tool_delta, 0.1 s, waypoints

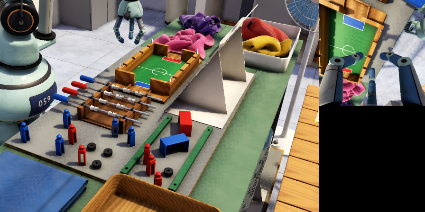R -77 556 1398, 0 100 -1, -83 1 56, 45, tips 0 -31 147, 26 15 147, -26 15 147. Base. Camera 726, 3 52 85, 100 -6 0

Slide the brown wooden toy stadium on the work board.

R440518547500498492501t500501500i500500500m500500500 B500500500
